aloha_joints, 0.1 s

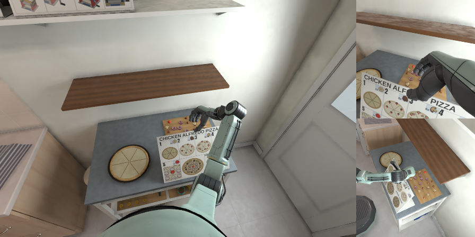R joints 41 33 84 44 -98 -15, 638 -254 298, 2 50 -87, 100 -3 0, 58, tips 19 17 149, 27 95 150, 5 95 150, -16 95 145. Torso joints 830. Base. Head -15 47. Camera 109 -21 951, 66 -18 -73, -26 -97 0
[0.723, 0.576, 1.472, 0.769, -1.703, -0.268, 0.51, 0.019, 0.017, 0.149, 0.027, 0.095, 0.150, 0.005, 0.095, 0.150, -0.016, 0.095, 0.145, 0.830, 0.000, 0.000, 0.000, -0.259, 0.815]

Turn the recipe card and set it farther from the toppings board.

[0.738, 0.513, 1.490, 0.770, -1.675, -0.304, 0.42, 0.020, 0.023, 0.149, 0.027, 0.091, 0.150, 0.005, 0.093, 0.150, -0.016, 0.091, 0.145, 0.830, 0.000, 0.000, 0.000, -0.259, 0.815]
